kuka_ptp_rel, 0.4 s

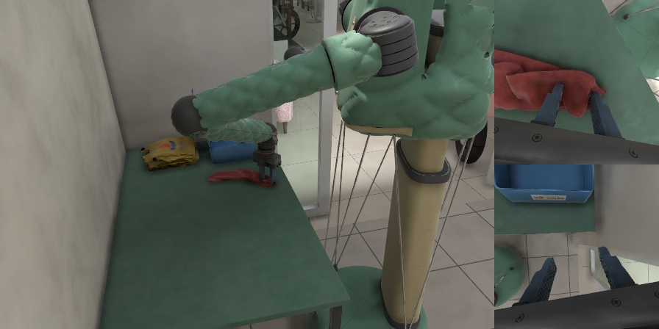R joints -35 33 30 142 38 -91 -21, 398 -512 223, 38 -7 -92, 44 -87 24, 60. L joints 76 8 -127 112 57 -62 -6, 430 -117 22, 2 -2 -100, -83 55 -2, 38. Torso joints 871. Base. Camera 303 1301 923, 12 -86 -50, -99 -10 -7

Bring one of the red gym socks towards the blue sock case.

L: PTP_REL {A1 -0.15, A2 -0.05, A3 -0.06, A4 -0.22, A5 -0.08, A6 0.08, A7 -0.06}
